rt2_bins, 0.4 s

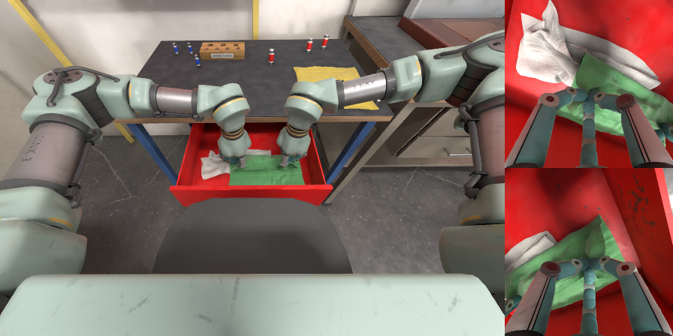R 461 -125 713, 10 0 -100, -86 -50 -8, 3, tips 0 -9 144, 7 5 143, -8 6 143. L 456 44 713, 10 0 -100, 86 -50 9, 0, tips 0 7 144, 10 -6 144, -5 -3 143. Base. Head 0 55. Camera 106 -9 1186, 56 1 -83, 0 -100 -1

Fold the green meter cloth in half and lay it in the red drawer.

0 105 128 122 129 163 128 255 128 128 128 128 128 128 128 128 128 103 128 122 128 166 128 255 128 128 128 128 128 128 128 128 128 128 128 128 128 128
